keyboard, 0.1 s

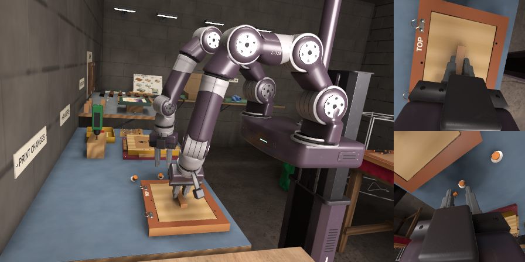R -90 363 989, 3 99 13, -99 1 13, 31. L -16 388 809, -14 85 51, 96 0 27, 19. Base. Camera 1310, 2 22 97, 100 -10 0

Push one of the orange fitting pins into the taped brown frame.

R> a2 f2 s1 q4 L> x19
